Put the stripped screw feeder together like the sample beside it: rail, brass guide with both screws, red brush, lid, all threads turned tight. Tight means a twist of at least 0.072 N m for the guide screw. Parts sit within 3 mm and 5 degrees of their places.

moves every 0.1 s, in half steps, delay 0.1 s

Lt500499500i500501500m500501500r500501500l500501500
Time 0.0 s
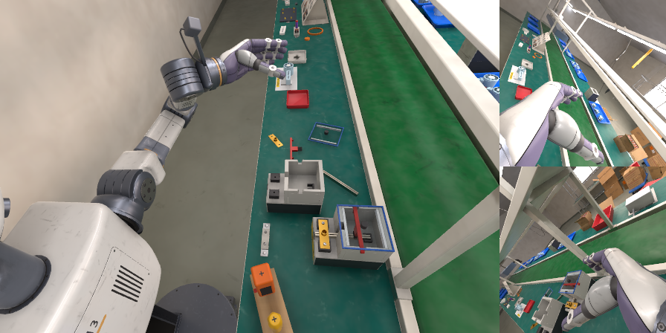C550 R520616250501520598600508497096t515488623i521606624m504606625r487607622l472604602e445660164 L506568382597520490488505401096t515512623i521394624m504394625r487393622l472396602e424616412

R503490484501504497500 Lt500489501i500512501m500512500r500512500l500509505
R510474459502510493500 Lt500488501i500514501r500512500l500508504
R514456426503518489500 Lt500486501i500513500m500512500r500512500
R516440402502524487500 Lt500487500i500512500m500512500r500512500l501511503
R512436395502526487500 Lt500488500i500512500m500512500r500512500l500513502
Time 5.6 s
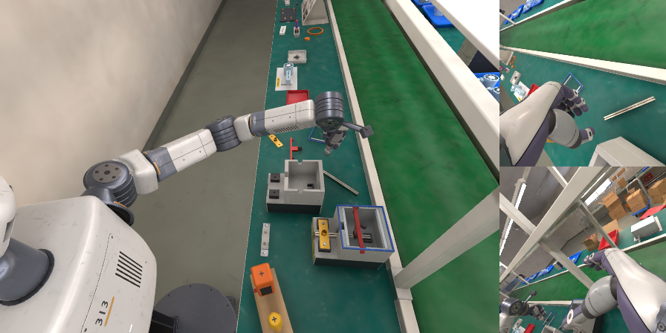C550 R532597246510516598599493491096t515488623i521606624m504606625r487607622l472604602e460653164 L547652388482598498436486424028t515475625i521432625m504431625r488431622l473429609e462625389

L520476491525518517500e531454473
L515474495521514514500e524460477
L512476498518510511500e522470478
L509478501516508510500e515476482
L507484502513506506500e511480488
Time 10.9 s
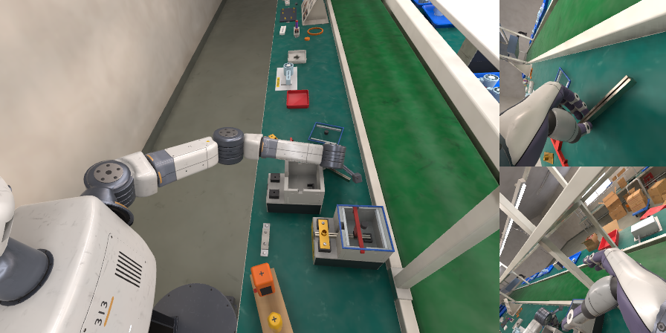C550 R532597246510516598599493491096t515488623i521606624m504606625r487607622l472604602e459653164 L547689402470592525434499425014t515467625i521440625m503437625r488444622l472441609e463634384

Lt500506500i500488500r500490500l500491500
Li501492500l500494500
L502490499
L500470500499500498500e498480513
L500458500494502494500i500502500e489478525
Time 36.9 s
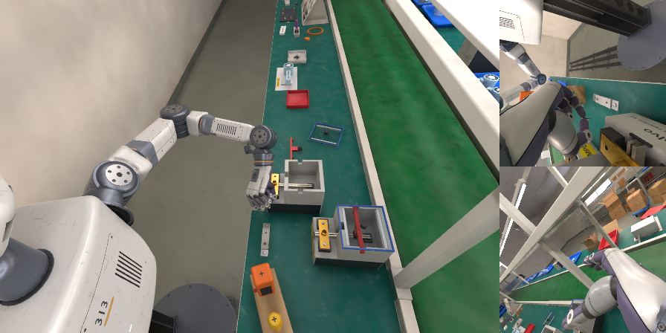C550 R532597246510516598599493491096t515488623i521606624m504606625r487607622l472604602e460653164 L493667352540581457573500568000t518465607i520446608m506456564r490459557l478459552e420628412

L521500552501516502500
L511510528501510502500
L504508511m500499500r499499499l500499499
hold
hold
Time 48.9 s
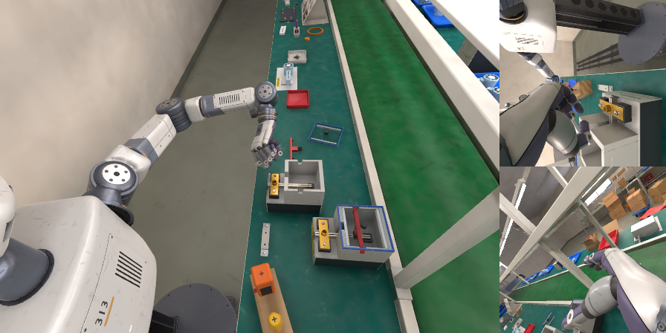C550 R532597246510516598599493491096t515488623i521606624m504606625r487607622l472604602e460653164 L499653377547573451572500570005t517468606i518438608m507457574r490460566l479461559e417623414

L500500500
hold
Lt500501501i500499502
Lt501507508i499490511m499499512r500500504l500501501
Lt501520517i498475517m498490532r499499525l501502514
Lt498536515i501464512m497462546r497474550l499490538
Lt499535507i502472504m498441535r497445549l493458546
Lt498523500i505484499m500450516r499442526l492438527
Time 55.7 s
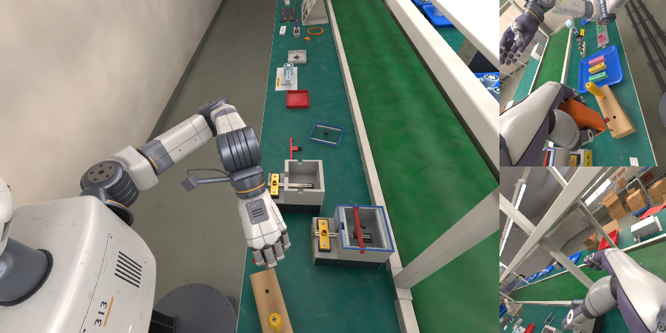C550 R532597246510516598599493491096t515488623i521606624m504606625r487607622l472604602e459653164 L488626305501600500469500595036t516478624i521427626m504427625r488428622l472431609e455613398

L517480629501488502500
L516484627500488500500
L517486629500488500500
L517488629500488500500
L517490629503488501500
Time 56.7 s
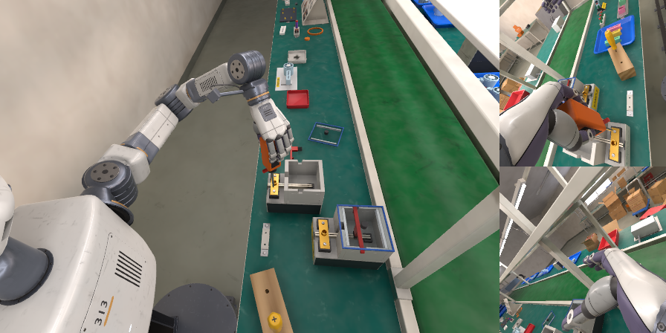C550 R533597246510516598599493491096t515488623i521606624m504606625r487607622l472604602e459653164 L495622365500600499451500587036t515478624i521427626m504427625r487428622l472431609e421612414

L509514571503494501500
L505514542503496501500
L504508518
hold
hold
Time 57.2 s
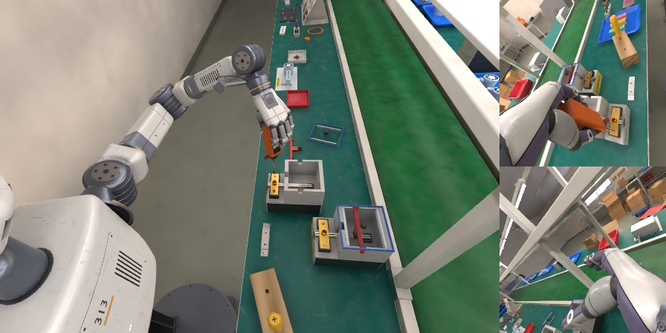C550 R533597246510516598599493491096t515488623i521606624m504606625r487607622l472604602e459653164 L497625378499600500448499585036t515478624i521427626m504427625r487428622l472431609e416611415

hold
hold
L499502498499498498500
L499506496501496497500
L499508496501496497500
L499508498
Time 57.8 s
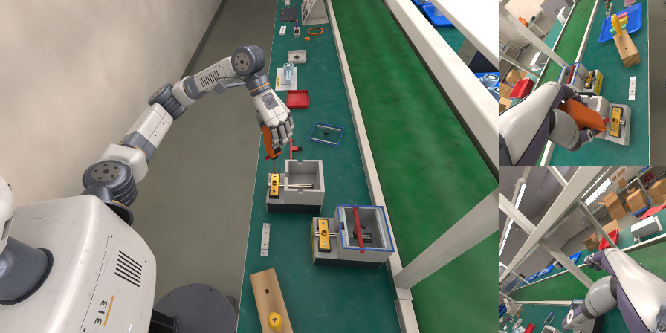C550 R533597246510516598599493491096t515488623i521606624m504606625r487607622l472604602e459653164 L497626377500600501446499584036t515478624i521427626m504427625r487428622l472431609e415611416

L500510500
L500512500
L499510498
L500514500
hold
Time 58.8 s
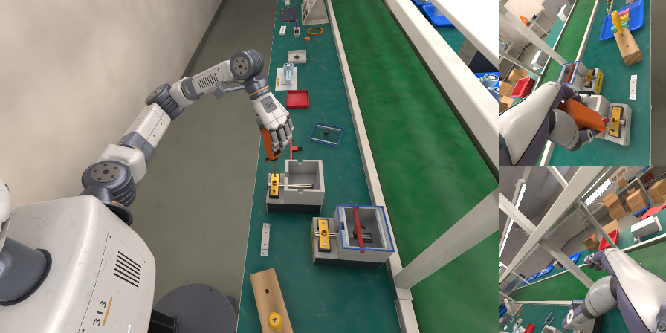C550 R532597245510516598599493491096t515488623i521606624m504606625r487607622l472604602e459653164 L497627377501600501446500584035t515478624i521427625m504427625r487429622l472431609e414611416

hold
hold
hold
Lt500460484r502507498
hold
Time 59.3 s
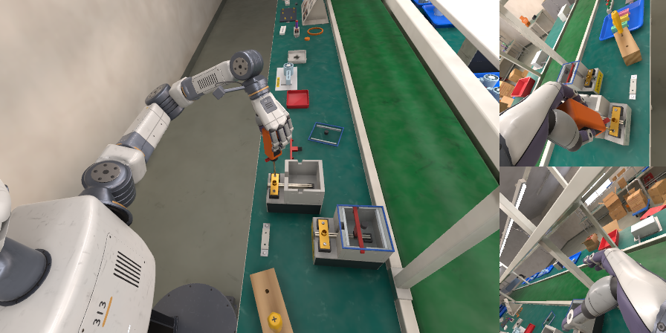C550 R532597245510516598599493491096t515488623i521606624m504606625r487607622l472604602e459653164 L497628377501600501446500584035t515478624i521427625m504427625r487429622l472431609e414611416

L503516501
hold
hold
hold
hold
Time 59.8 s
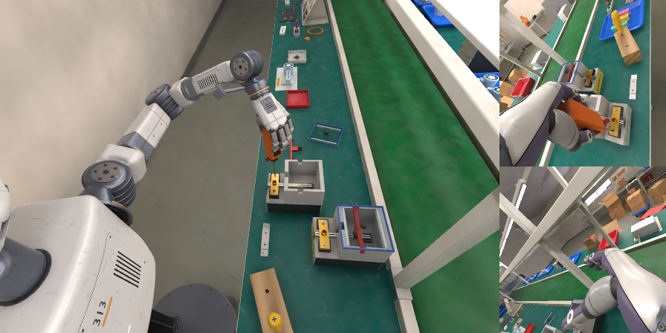C550 R532597245510516598599493491096t515488623i521606624m504606625r487607622l472604602e459653164 L497628377501600501446500584036t514478624i522428625m504427625r488428621l472431609e414611416

L501516502
Lt503460484r501507498
hold
L503516501
hold
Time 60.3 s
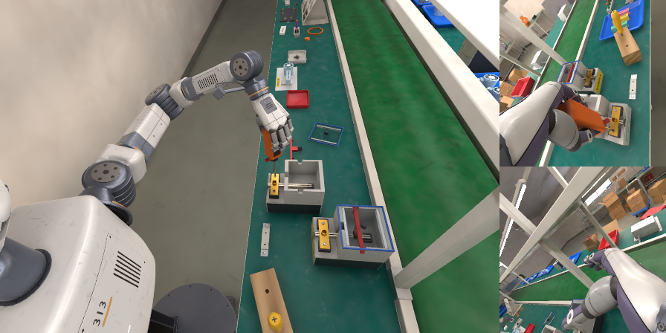C550 R532597245510516598599493491096t515488623i521606624m504606625r487607622l472604602e459653164 L497628377501600501446500584036t514478624i522428625m504427625r488428621l472431609e413611416

hold
hold
hold
hold
hold
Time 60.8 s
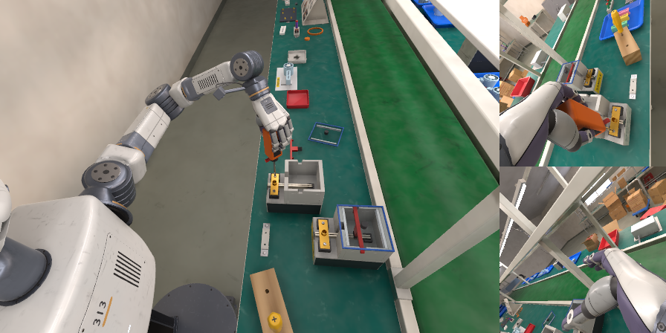C550 R532597245510516598599493491096t515488623i521606624m504606625r487607622l472604602e459653164 L497628377501600501446500584036t514478624i522428625m504427625r488428621l472431609e414611416

hold
Lt504460484
hold
hold
L500512500
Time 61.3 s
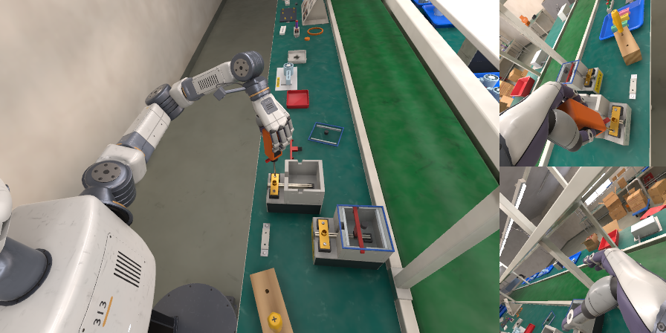C550 R532597246510516598599493491096t515488623i521606624m504606625r487607622l472604602e459653164 L497628377501600501445500584036t516478624i521428625m504427625r488429621l472431609e414611416

hold
Lt498460484m500510497r500504499
hold
Lt493460484i500526492m501508498
hold
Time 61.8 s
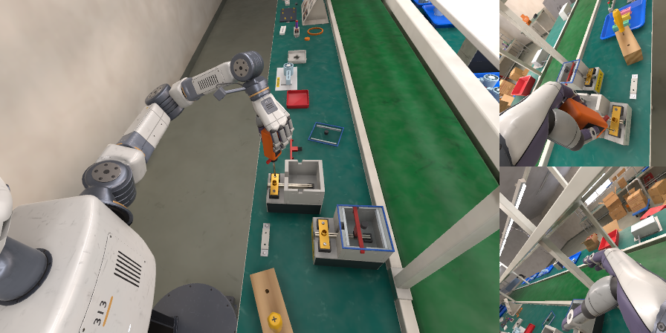C550 R532597246510516598599493491096t515488623i521606624m504606625r487607622l472604602e459653164 L497628378501600501444500583034t525477624i519426625m503430624r488433620l472431609e413611416

Lt487461484i502528492r500502500
L499510498501502502500t486461484
L499504498499492503500t485461484
L499496498499480503500t484461484r500502500
L499496498500474500500t484461483
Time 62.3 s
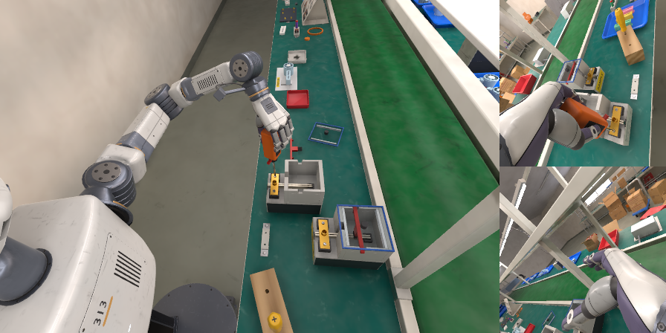C550 R532597246510516598599493491096t515488623i521606624m504606625r487607622l472604602e459653164 L497628377501600501442500581033t526476624i519426625m504430625r488435620l472431609e412611416

L501496497500472500500
L501492497500474500500
L501490497500478500500t489461483i501527492r500506498
L501490497500480500500
L502490499500480500500
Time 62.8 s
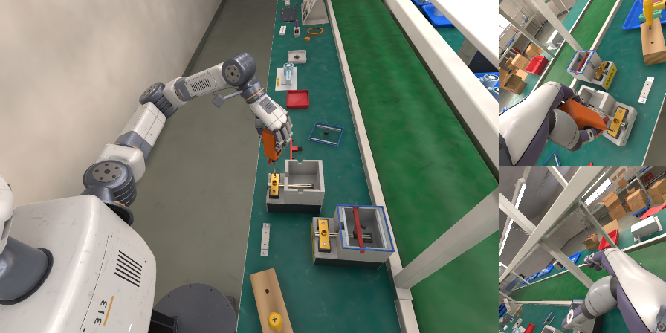C550 R533597246510516598599493491096t515488623i521606624m504606625r487607622l472604602e459653164 L497628377500600501423499564036t516478624i521427626m504428625r488430621l472431609e408610417

L499490498500480500500t493460484i500524493
L499490498500480500500
L499490498500480500500
L499490498502480499500t499459484i499522493r501509498
L499490498502480499500
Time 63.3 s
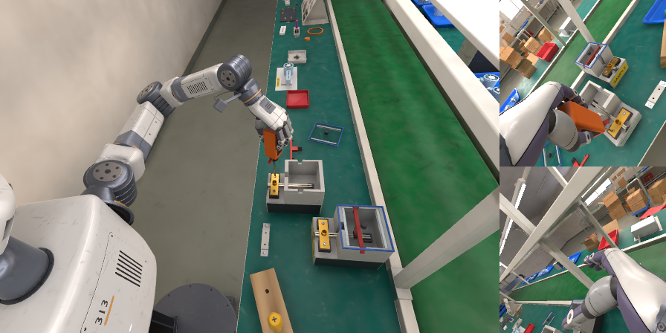C550 R533597246510516598599493491096t515488623i521606624m504606625r487607622l472604602e459653164 L498628377499600500413499549036t509479624i521430625m505428625r487427622l472431609e406609417

L499490496502482499500t503459485i499520494r501510497
L499498496500488500500t507459485
L500502500
Lt508459485r500510497
L498500501
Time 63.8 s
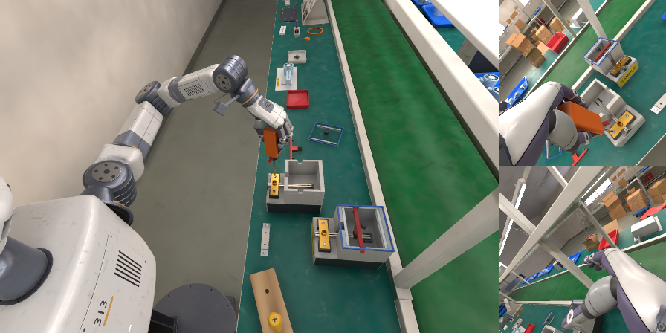C550 R533597246510516598599493491096t515488623i521606624m504606625r487607622l472604602e459653164 L498627377500600501408500539036t507479624i521430625m505427625r488426621l472431609e406609417

hold
Lt508459485r500509498
L499496498
L498486494500506500500
L498476488500514500500t507459484
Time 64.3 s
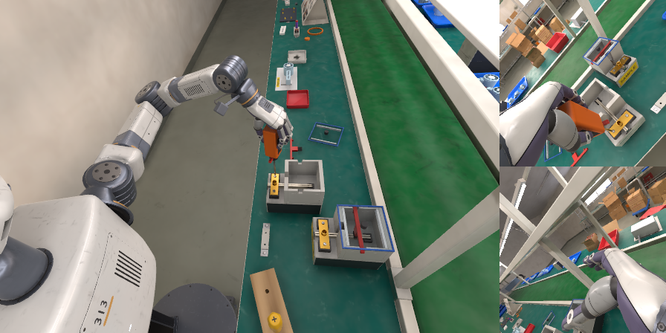C550 R533597246510516598599493491096t515488623i521606624m504606625r487607622l472604602e459653164 L497627377500600501408500539036t510479624i521429626m505427625r488427621l472431609e406609417

L497478478500526500500
L495488466501536502500
L493496458501546502500
L493496452500552500500
L493496454500552500500e539506496
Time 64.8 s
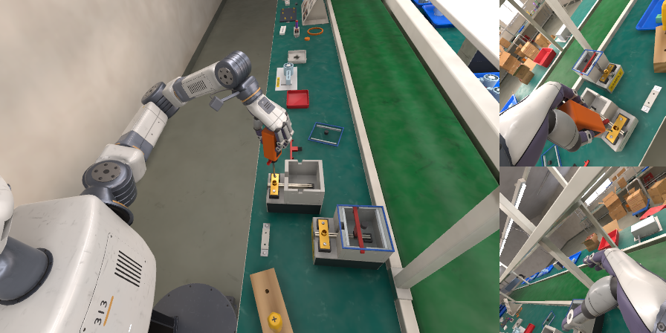C550 R533597246510516598599493491096t515488623i521606624m504606625r487607622l472604602e459653164 L496624370499600501422499563036t513479624i521429626m505428625r487428621l472431609e413611416

L493496460500544500500t506459484i500522493r500508498
L494498470500534500500
L495500478500524500500
L498502488
L499500496500504500500
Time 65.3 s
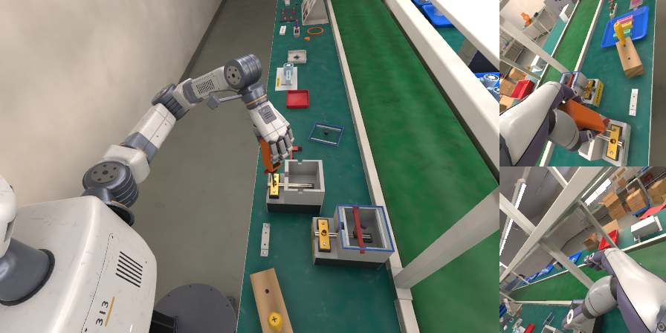C550 R533597246510516598599493491096t515488623i521606624m504606625r487607622l472604602e460653164 L495624362500600501445499583036t514479624i521428626m505428625r487429621l472431609e419612415

hold
hold
L499506498
L499512498500498500500
L499514498t505459484m499510497r501508498
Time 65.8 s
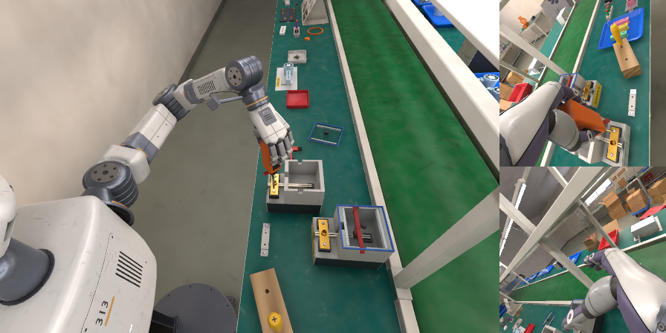C550 R532597246510516598599493491096t515488623i521606624m504606625r487607622l472604602e460653164 L495625361500600501446499584036t514479624i521428626m505428625r487429621l472431609e419612415

L500510500
L499510498
L499510498
L500512500
L501516502
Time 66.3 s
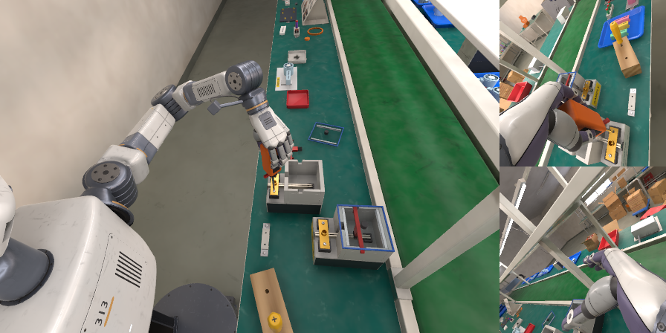C550 R532597246510516598599493491096t515488623i521606624m504606625r487607622l472604602e460653164 L495627361500600501445499583036t515479624i521428626m504428625r487430621l472431609e418612415

L501516502
hold
hold
hold
L503516501
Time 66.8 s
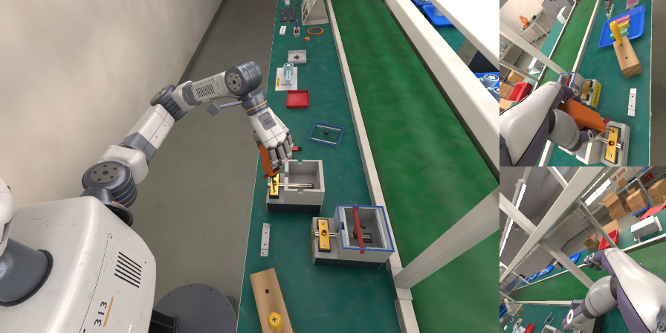C550 R532597245510516598599493491096t515488623i521606624m504606625r487607622l472604602e460653164 L495627361501600501445500583036t516479624i521428626m504428625r487430620l472431609e418612415

hold
hold
L501516502
hold
Lt502459484m500509497r501508498
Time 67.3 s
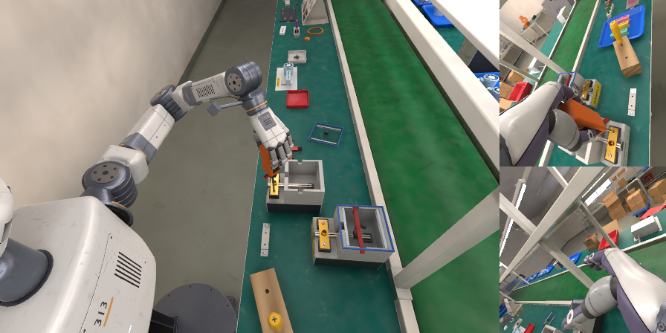C550 R532597245510516598599493491096t515488623i521606624m504606625r487607622l472604602e460653164 L495628361501600501445499583036t516479624i521428626m504428625r487430620l472431609e418612415

L503516501
hold
L503516501
hold
hold
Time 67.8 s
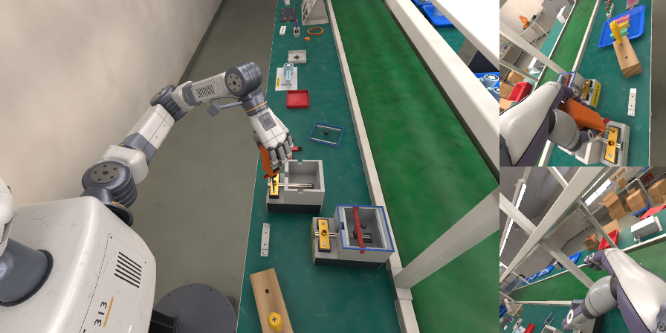C550 R532597245510516598599493491096t515488623i521606624m504606625r487607622l472604602e460653164 L495628361501600501445499583036t516479624i521428626m504428625r487430620l472431609e417612415

L503516501
Lt501459484r502508498
hold
L501516502
hold
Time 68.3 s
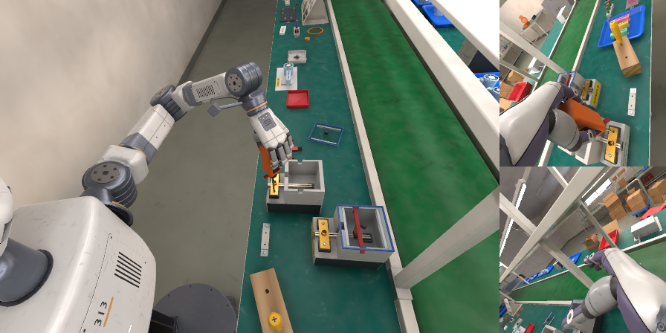C550 R532597245510516598599493491096t515488623i521606624m504606625r487607622l472604602e460653164 L495628361501600501445499583036t516479624i521428626m504428625r488430620l472431609e417612415

L503516501
L503516501
hold
hold
hold
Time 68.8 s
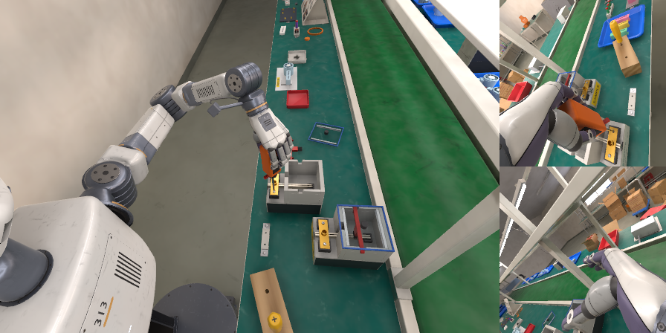C550 R532597245510516598599493491096t515488623i521606624m504606625r487607622l472604602e460653164 L495628361501600501445499583036t516479624i521428626m504428625r488430620l472431609e417612415

hold
hold
Lt500459485m500508498
hold
Lt495460484i500524493r500507498
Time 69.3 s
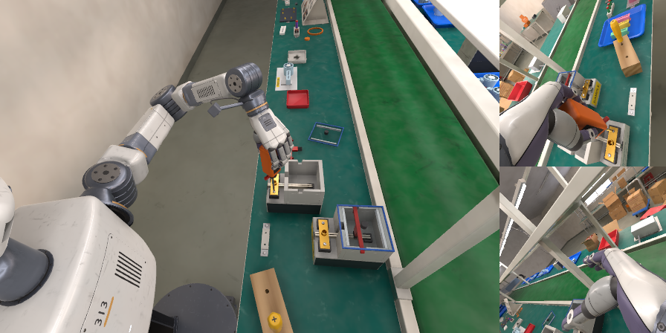C550 R532597246510516598599493491096t515488623i521606624m504606625r487607622l472604602e460653164 L495628361501600501444499583035t523477624i520426626m503430624r489434620l472431609e417612415

L499514498t491461484i500526492
Lt487461484i501528492r500505499
Lt485461484
hold
hold
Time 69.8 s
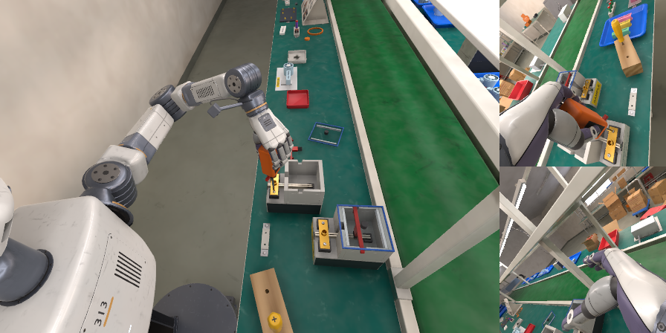C550 R532597246510516598599493491096t515488623i521606624m504606625r487607622l472604602e460653164 L495629361501600501443500582034t525477624i517426625m503431624r488437619l472431609e417612415

L502504499501490502500
L502496499501476502500
L504496499500466500500t486461483r501505498
L504496499500464500500
L501498497500464500500t490460483i502526492
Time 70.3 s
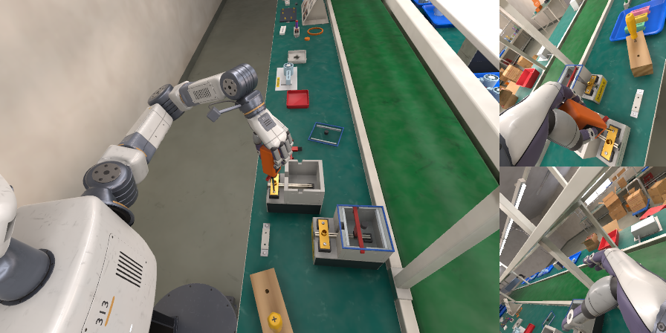C550 R533597246510516598599493491096t515488623i521606624m504606625r487607622l472604602e460653164 L495628361500600501430499571035t518478625i519427625m503429625r488432620l472431609e415612416

L501496497500466500500
L502494499500472500500i501523493r501508497
L502490499500476500500
L500490500500480500500t499460484i501522494m501509497r500510497
L499490498499480498500t501460485r500510497
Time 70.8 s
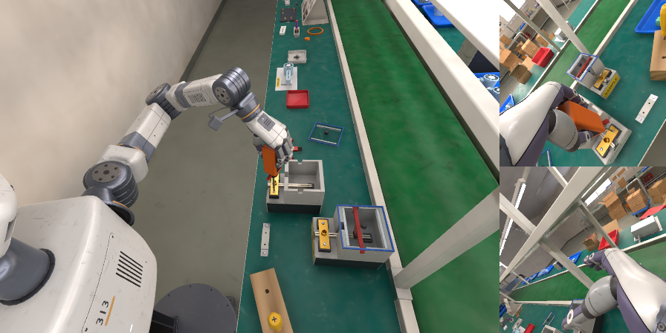C550 R533597246510516598599493491096t515488623i521606624m504606625r487607622l472604602e460653164 L496628361499600501413499550036t507479624i521429625m504427625r489426621l472431609e413611416

L499496498502480499500t505460485i500520494
L502498499500480500500
L502500499500480500500t507460485i498518495r500510497
L500498500500480500500t508459485
L497498499502486499500
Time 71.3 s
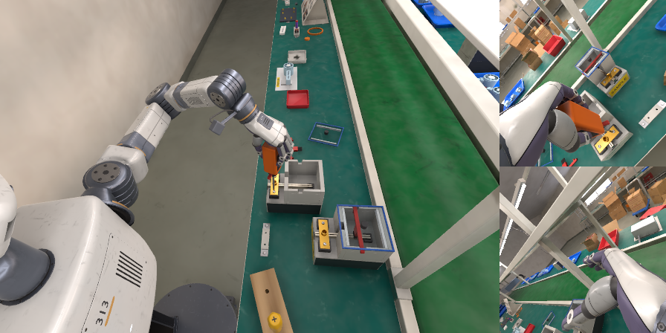C550 R533597246510516598599493491096t515488623i521606624m504606625r487607622l472604602e460653164 L496627361500600500407499536036t508479624i521429626m505427625r489426620l472431609e413611416

Lt508459485i500520494
hold
hold
hold
L499484490500504500500
L496472474500510500500t507459484
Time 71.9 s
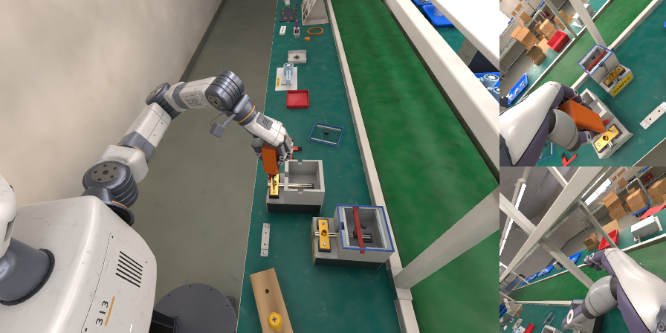C550 R533597246510516598599493491096t515488623i521606624m504606625r487607622l472604602e460653164 L496627361500600501405499532036t511479624i522429626m505427625r489427620l472431609e414611416

L493472446500520500500
L488484420500530500500e551496490
L484494394500540500500
L482496382500546500500t507459484i498521493r499509498
L479500372500550500500
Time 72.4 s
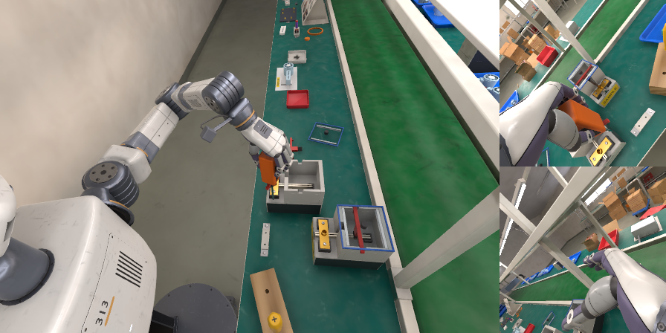C550 R532597246510516598599493491096t515488623i521606624m504606625r487607622l472604602e460653164 L494623347500600501413499549036t513479624i522428626m505428625r489428620l472431609e424610414

L481502372500550500500
L480506370498550501500i500524493
L481508372498550501500
L480512374498550501500t502460484r500508497
L480514376500548500500e593506425
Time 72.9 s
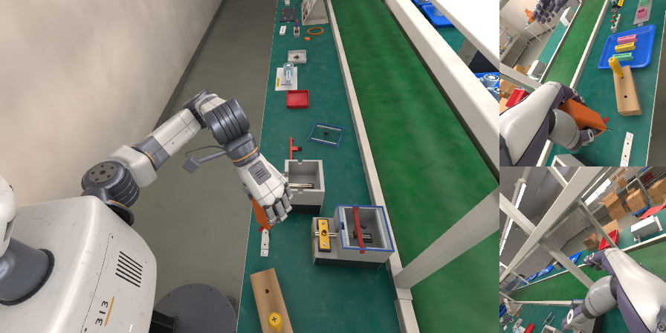C550 R532597246510516598599493491096t515488623i521606624m504606625r487607622l472604602e460653164 L489625312500600501444499583036t517478624i521427626m504428625r488430620l472431609e453614399

L482516388500544500500e581504425
L486518406500536500500
L488520432498528501500
L491522454498520501500
L497514478497512499500
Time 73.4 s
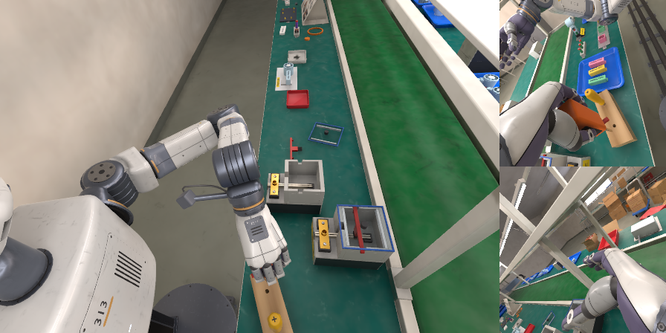C550 R533597246510516598599493491096t515488623i521606624m504606625r487607622l472604602e459653164 L486629289500600501472499596036t517478624i521427626m504428625r488430619l472431609e467616385

Lt501460484r500507498
hold
hold
L501504502501508502500
L503510503501516504500
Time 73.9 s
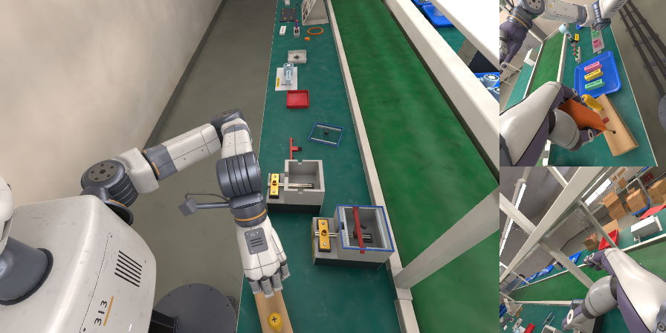C550 R532597246510516598599493491096t515488623i521606624m504606625r487607622l472604602e459653164 L486631287500600500476500597036t516478624i521427626m504428625r488430619l472431609e468617384

L503518503501516504500
L501524502501510502500
L498536501
L498546501t500460484
L500556500
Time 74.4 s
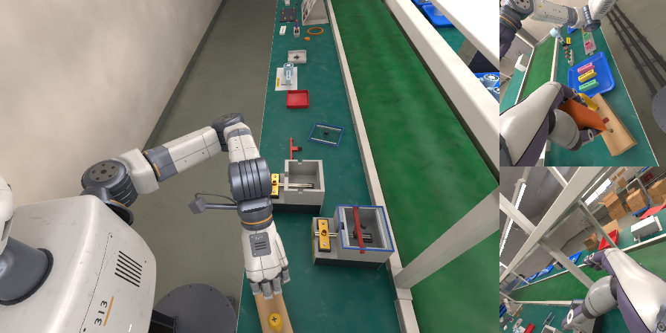C550 R533597246510516598599493491096t515488623i521606624m504606625r487607622l472604602e459653164 L486636288498600501485499599036t516478624i521427626m504428625r488430619l472431609e467621384

L500558500
L500548500
L498534501t500469490i500518495m500507498r500506498
L500518500t500489498i500506499m500502500r500502500
Lt500501500i500499500m500499500r500499500l500499500
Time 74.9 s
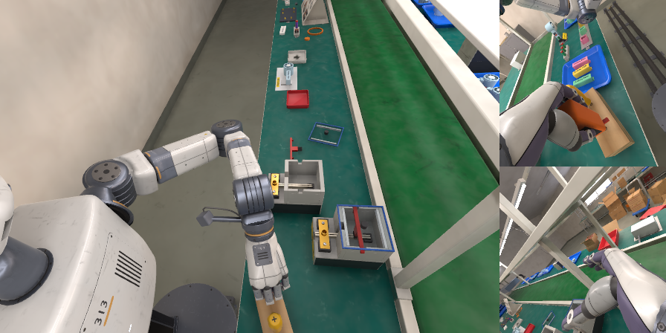C550 R533597246510516598599493491096t515488623i521606624m504606625r487607622l472604602e459653164 L486649288498600501485499599036t515479624i521427626m504428625r488429620l472431609e464628386

L500500500t500503500i500497500m500497500r500497500l500496500
Lt500504500i500495500m500495500r500495500l500494500
Lt500515499i500485499m500485500r500484501l501485500
L500500500t500512499i500489499m500489500r500488501
Lt500506500i500495500m500495500r500494501l501493500
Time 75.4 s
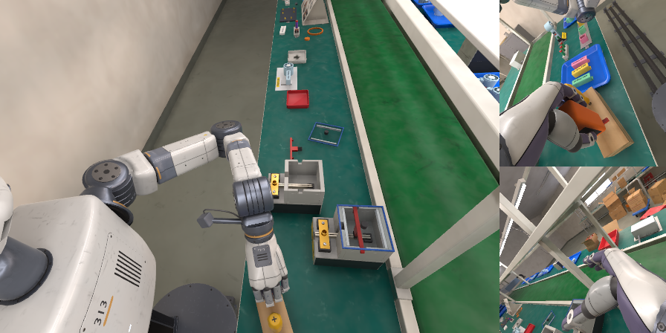C550 R532597246510516598599493491096t515488623i521606624m504606625r487607622l472604602e459653164 L486649288499600501485499599052t515486625i521419626m504420625r488421620l472422610e464628386

Ll500497500
Lr499500501l500497500
L500488500t500499500i500501500
L500464500l500499500
L500440500
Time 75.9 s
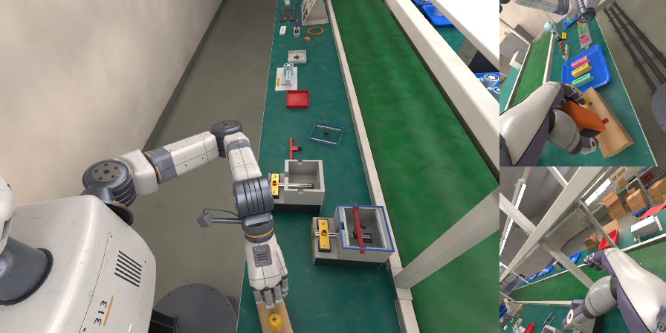C550 R532597246510516598599493491096t515488623i521606624m504606625r487607622l472604602e459653164 L486648288498600501485499599062t515492625i521415626m504415625r487414622l473412609e464628386

L499426498
L499428498
L500442500
L501462502
L500482500
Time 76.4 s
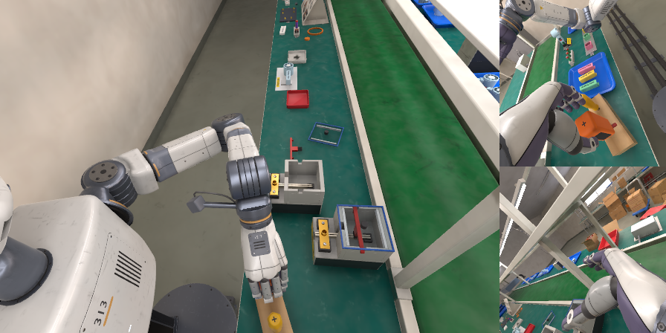C550 R532597246510516598599493491096t515488623i521606624m504606625r487607622l472604602e459653164 L486633288499600501485499599062t515492624i521415625m504415625r487414622l473412609e468620383

hold
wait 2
Li500499500m500501500
Lt500505501i499494501m500510498r500506499l500502500
Lt500512500i497487500m501532479r501528489l502519500
Lt500517499i495484498m502538461r502543465l505539488
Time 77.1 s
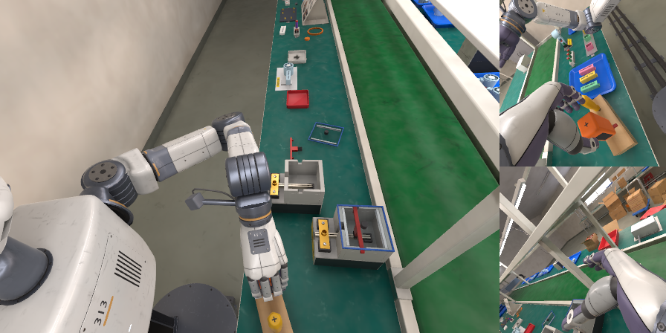C550 R532597246510516598599493491096t515488623i521606624m504606625r487607622l472604602e459653164 L486631288498600501485499599064t515495625i520410626m504423623r487419621l473415610e469619383

Lt500515498i496487498m501525457r503534451l506544463
Lm501509473r502514460l503525453
Lt500503499m500501490r501502481l501506467
Lm500500496l500500489
Lr500500498l501500498
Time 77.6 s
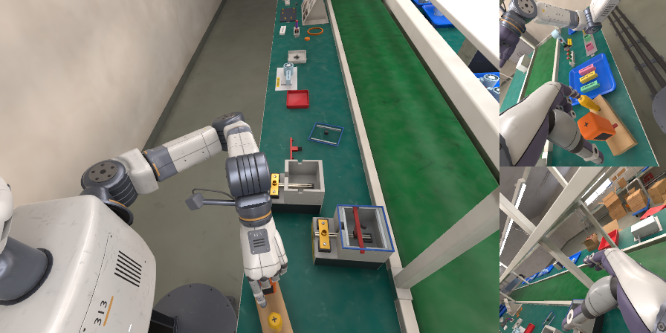C550 R532597246510516598599493491096t515488623i521606624m504606625r487607622l472604602e459653164 L486632288498600501485499599072t515512623i516394624m506456575r490460567l479462562e469619383

Ll500500498
hold
L502498506500498500500t500487502i499514502
L507488521501488502500t500483502i499518502e488488521
L511482541499474504500t500486501i500515501e474480536
L518484568498462507500t500490500i500511500
L525492589497452509500t500491500i500510500
